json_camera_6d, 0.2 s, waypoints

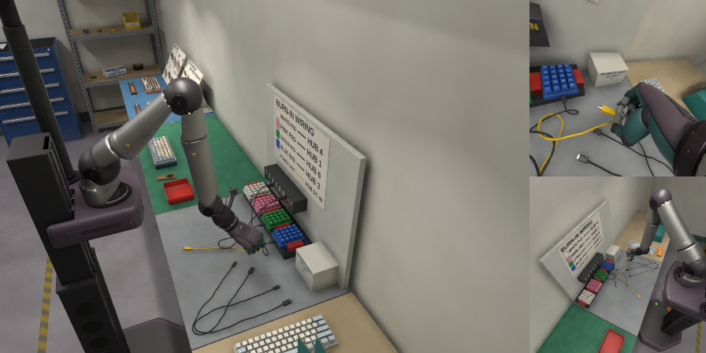R -38 242 1297, 9 68 73, 92 22 -32, 0, tips 17 38 106, 19 51 108, 6 45 64, -10 42 57, -22 42 51. Base. Camera 1838, -2 -84 -54
{"arm": {"position": [-0.038, 0.242, 1.297], "rotation": [0.374, -0.699, 0.610, 0.923, 0.217, -0.317], "gripper": 0.000, "thumb": [0.017, 0.038, 0.106], "index": [0.019, 0.051, 0.108], "middle": [0.006, 0.045, 0.064], "ring": [-0.010, 0.042, 0.057], "little": [-0.022, 0.042, 0.051]}, "base": [0.000, 0.000, 0.000]}

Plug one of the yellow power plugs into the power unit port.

{"arm": {"position": [0.035, 0.310, 1.281], "rotation": [0.757, -0.543, 0.363, 0.625, 0.440, -0.645], "gripper": 0.001, "thumb": [0.019, 0.051, 0.099], "index": [0.022, 0.039, 0.100], "middle": [0.006, 0.045, 0.064], "ring": [-0.010, 0.042, 0.058], "little": [-0.021, 0.041, 0.052]}, "base": [0.000, 0.000, 0.000]}
